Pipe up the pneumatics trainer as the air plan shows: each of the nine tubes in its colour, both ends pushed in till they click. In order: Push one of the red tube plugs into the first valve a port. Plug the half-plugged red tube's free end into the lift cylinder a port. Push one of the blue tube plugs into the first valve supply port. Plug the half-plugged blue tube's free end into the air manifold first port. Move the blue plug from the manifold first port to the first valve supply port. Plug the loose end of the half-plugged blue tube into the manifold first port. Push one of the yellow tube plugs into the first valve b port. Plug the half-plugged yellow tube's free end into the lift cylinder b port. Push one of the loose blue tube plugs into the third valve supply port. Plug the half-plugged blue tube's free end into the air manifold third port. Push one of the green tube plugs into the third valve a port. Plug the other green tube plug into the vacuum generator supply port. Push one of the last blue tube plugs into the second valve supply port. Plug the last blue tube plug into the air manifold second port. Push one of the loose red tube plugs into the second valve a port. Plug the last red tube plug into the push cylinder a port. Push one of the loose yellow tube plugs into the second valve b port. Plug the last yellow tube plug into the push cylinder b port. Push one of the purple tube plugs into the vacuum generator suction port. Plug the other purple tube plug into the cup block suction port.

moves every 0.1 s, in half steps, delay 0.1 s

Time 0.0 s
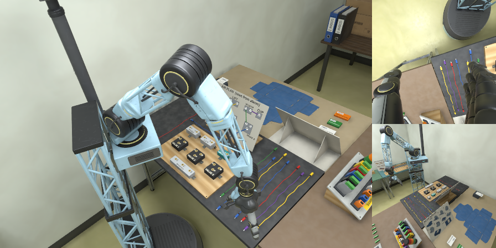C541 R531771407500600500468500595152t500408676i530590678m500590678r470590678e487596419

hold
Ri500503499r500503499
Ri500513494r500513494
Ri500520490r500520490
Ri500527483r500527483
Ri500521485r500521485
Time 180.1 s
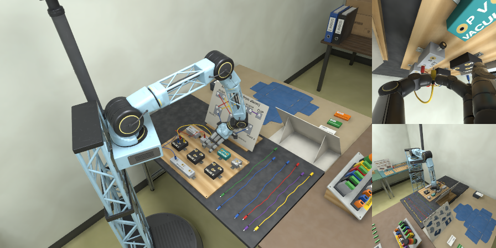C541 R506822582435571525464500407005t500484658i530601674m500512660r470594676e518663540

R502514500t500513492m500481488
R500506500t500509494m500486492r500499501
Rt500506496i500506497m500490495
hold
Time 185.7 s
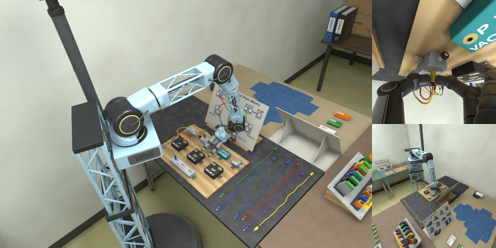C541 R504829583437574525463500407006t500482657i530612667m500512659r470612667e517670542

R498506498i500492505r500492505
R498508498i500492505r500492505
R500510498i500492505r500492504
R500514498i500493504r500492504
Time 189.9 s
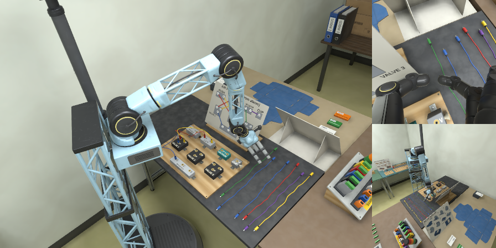C541 R578818549551585516525503403016t500479658i530625657m500518660r470616664e525646518

R613536444497470471500
R611540442498470469500r500506495
R604548445499472471500r500505496
R595558451499474473500r500505496
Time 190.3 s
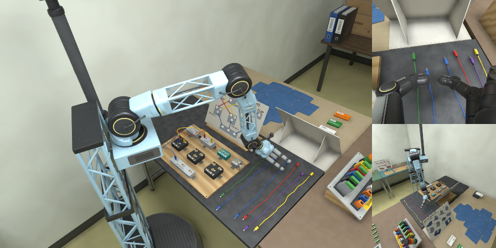C541 R601826538562574526545494411016t500479658i530625657m500518660r470621661e533661502

R576562466500478478500
R553562480501484484500m500501500e504596460
R531552490502490490500
R515538497r500502498
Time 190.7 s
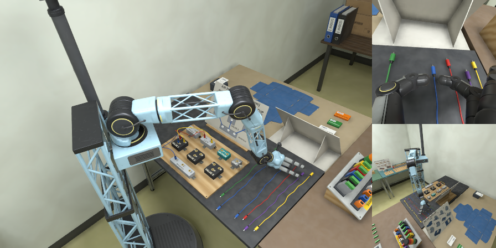C541 R616837532567565535556486418016t500479658i530625657m500519660r470623659e536682489

R504522499
R500510500500500498500
Rr500503497
hold
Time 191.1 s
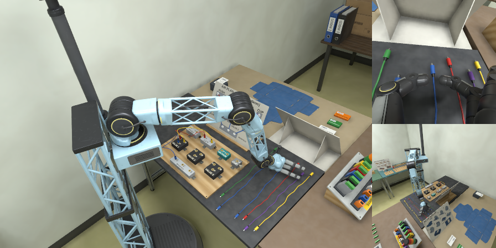C541 R617841532568564536557486419017t500479658i530625657m500519660r470623659e535689487

hold
hold
R504502503
R509502504
R511502506
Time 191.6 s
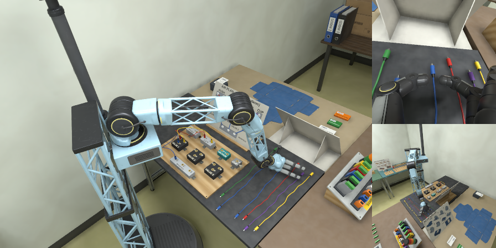C541 R618841532568564536557486419017t500479658i530625657m500519660r470623659e535689487

R509502506
R507504505
R509504504
R509504504
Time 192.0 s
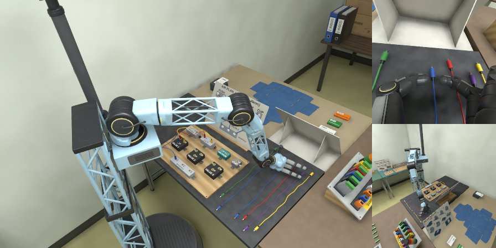C541 R620842533568564536557486419017t500479658i530625657m500519660r470623659e535691488

R507504503498500500500
R506504503
R506506503
R504510503
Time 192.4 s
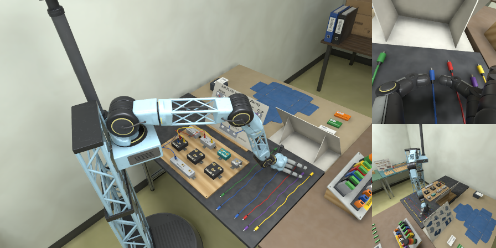C541 R621843534568564536557485419017t500479658i530625657m500519660r470623659e535692489

R502512502
R500512500r500504496
R500500500
Rt500499501r500505495
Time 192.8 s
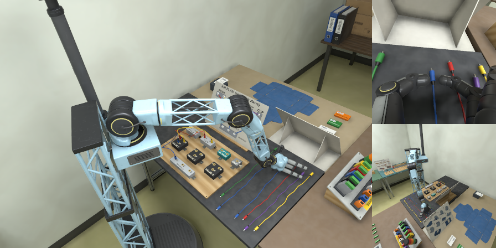C541 R622844535568564536557485419016t500480657i530625657m500519660r470623658e535694489

hold
R498500500r500505494
hold
Rr500505494
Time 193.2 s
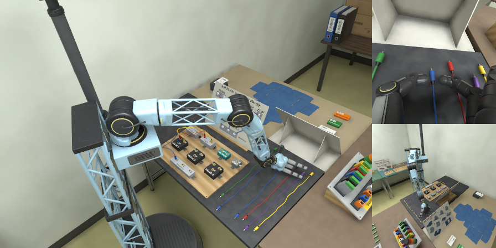C541 R622844535568564536557485419017t500479658i530625657m500519660r470624657e535693489

hold
Rt500503500m500497500r500502498
Rt500505500m500496500r500501499
Rm500496500
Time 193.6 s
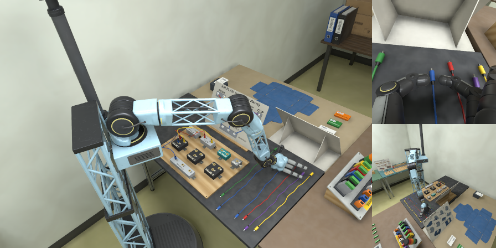C541 R622844534568564536557485419014t500480658i530625657m500518660r470624658e535693489

Rt500504500m500496500
Rt500503500m500496500r500502498
Rt500503500m500496500
Rt500499500m500499500
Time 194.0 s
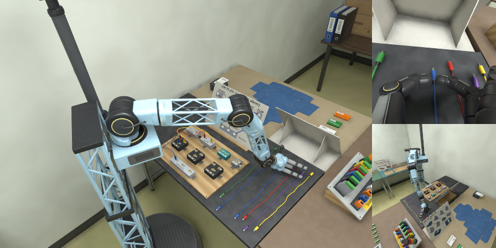C541 R622844534568564536557485419006t500484658i530625657m500513660r470623659e535693489

Rt500504497i500498501m500493496r500500499
Rt500508495i500495504m500486492r500497503
Rt500512493i500493506m500482489r500494505
R500496500t500513492i500492506m500480488r500492506
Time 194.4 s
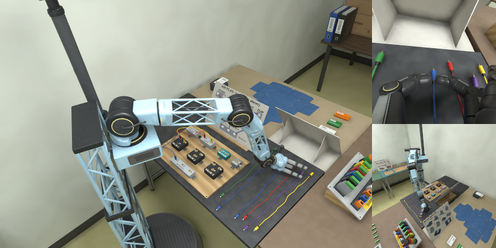C541 R622844534568564535557485419005t500484658i530620661m500513660r470620661e535693489

R500488500i500492506m500480488r500491507
R498472502499500504500i500492506r500492506
R496454501498500510500t500513492i500492505m500482489r500492505
R487434502492500521500t500511493i500492505m500484491r500495503e507408497
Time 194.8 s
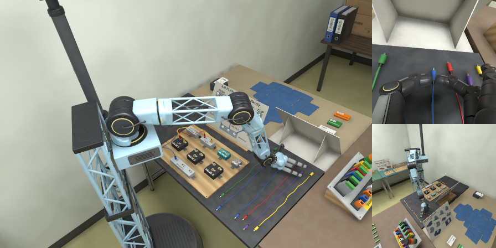C541 R621840534567565535557485419005t500484659i530612667m500512660r470611668e535690489

R465424503485502534500t500512493i500492505m500482490r500495503
R446414508481502543500t500514491i500492505m500479487r500494503e495364503
R431412511478500549500i500492504r500494503e486364522
R422412511478498553500i500495502r500495503
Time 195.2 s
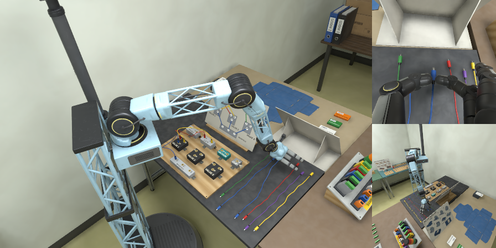C541 R612825535550582527558491419005t500484659i530601674m500512660r470603673e535668490

R418412515476498552500i500497501r500495502
R412414513474498550500i500497501
R410416511472496550500
R409420509470496547500r500497501
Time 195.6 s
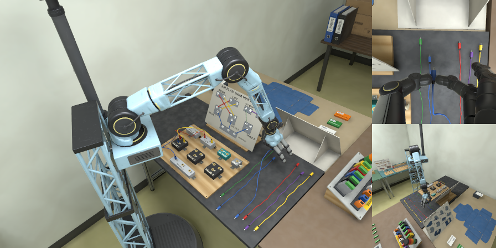C541 R594808537519597513561498421004t500484659i530596676m500512660r470597675e529643503

R408424513471496545500
R406426514469496543500e461460566
R404426514468494541500
R402430512468492537500
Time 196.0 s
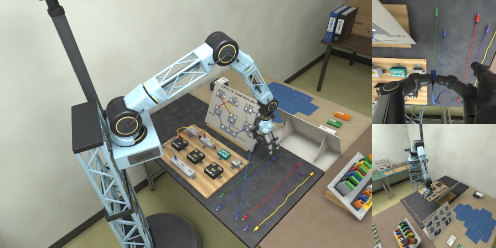C541 R571791539487599491563501423004t500484659i530595676m500512660r470595676e518629520

R400434513469494535500
R396440510467494534500
R393448508465494534500
R387466505467496532500
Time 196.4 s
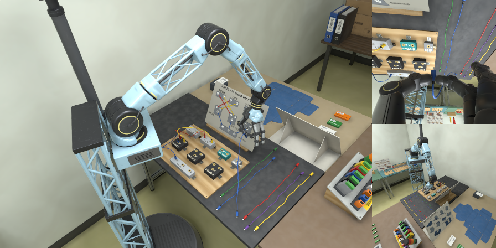C541 R550778540466589469566499425004t500484659i530595676m500512660r470595676e510624533

R384490498468498530500e480522551
R389518486470498527500
R403554477476500520500
R418582470483502515500
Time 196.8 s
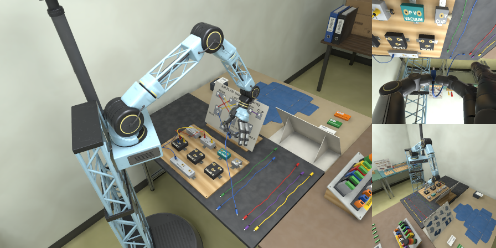C541 R527781538453575453567496426004t500484659i530595676m500512660r470595676e507631543

R429596466488504510500t500513492i500499501m500481488
R435600465493506507500
R437600465497506504500t500514491m500480487
R441598468500506502500e520572502
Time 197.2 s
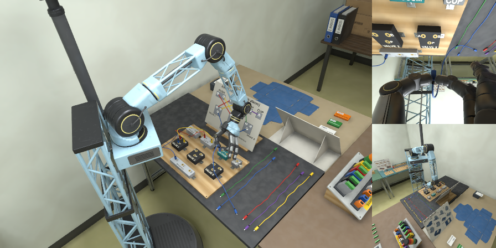C541 R514799531447569450565495424004t500484659i530595677m500512660r470595676e509643547

R448594472500506498500e519566498
R461588478e515564499
R478574488502504498500e510558500
R489556494502502498500e506548503
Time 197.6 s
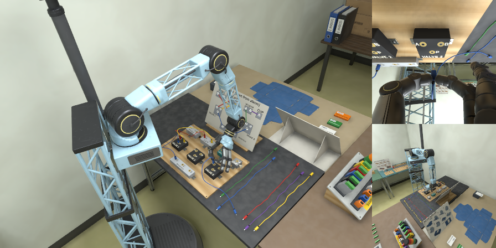C541 R505818526446568451563495422004t500484659i530594677m500512660r470595676e513658547

R496538497e504532501
R498522500m500481488
R500510500t500512492m500482489r500499501
Rt500509495i500498500m500488493r500498501
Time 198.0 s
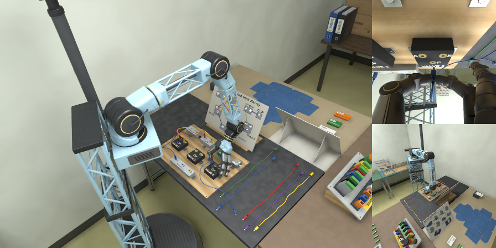C541 R504825526446569452562495422004t500484659i530594677m500512660r470595676e514666547

Rt500507496m500490495
Ri500500499r500499500
Rr500501500
hold
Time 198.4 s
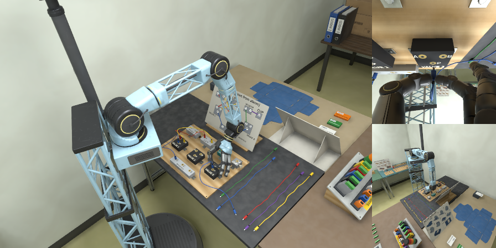C541 R504825526446569452562495422005t500484659i530593677m500512660r470593677e514666547

R500500500502500500500
R500502500506500503500
R498504500505500505500
R498508498505500505500
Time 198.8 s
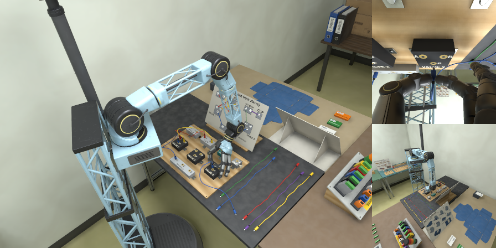C541 R504826526445570454562497422005t500484659i530593676m500512660r470594677e514666546

R498508500
R500510500
R500510500
R500510498
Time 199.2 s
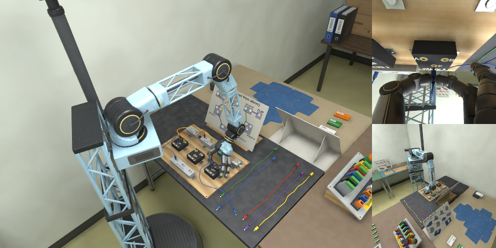C541 R504828526444569455562500422005t500484659i530593676m500512660r470594677e516668545

R500508498
R500506500
R500506500t500508495i500501500m500488493
Rt500510494m500486491
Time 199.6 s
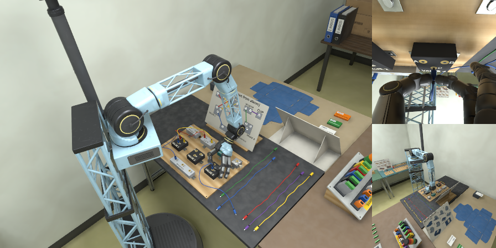C541 R504829526444569455562500422005t500484659i530593676m500512660r470594677e516670545

R500506500t500511493m500484490
R500506500t500512493m500482489
R500508498t500513492m500480488
R500510498t500514491m500479486
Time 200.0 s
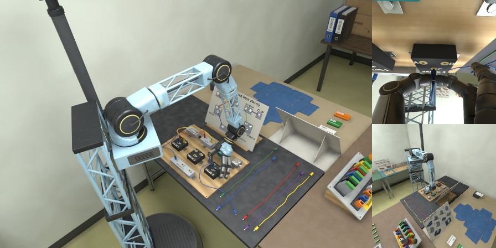C541 R504829526444569455562500422005t500484659i530595676m500512660r470594677e516670545

R498510498
Rm500479487
hold
hold
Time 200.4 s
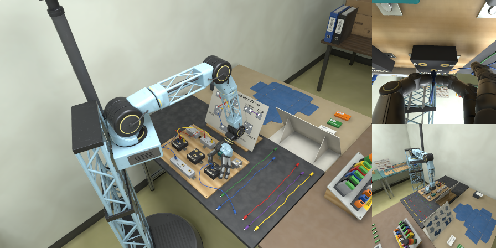C541 R504830526444569455562500422005t500484659i530595676m500512660r470594677e516671545

hold
hold
hold
hold
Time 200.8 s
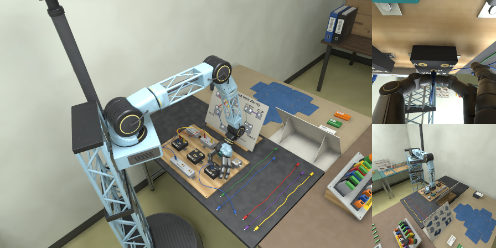C541 R504831526444569455562500422004t500484659i530595676m500512660r470594677e516671545

hold
R500500500t500511493m500483490
R500498500t500504498m500493497
R500496500t500499500m500499500
R500494498m500501500
R498496498502500498500t500499500
